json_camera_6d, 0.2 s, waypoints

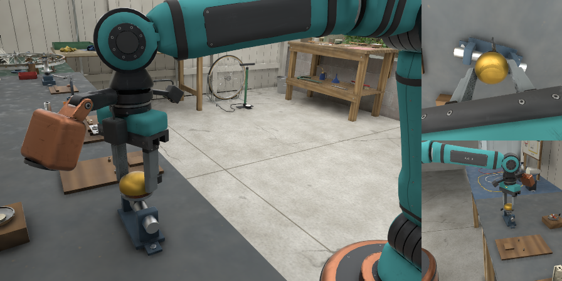R -125 64 532, -2 93 37, 84 21 -50, 56. Camera 356, 2 -93 -37
{"arm": {"position": [-0.125, 0.064, 0.532], "rotation": [0.543, -0.302, 0.784, 0.840, 0.213, -0.500], "gripper": 0.056}}

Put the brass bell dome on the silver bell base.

{"arm": {"position": [-0.126, 0.064, 0.532], "rotation": [0.909, -0.133, 0.395, 0.417, 0.345, -0.841], "gripper": 0.050}}
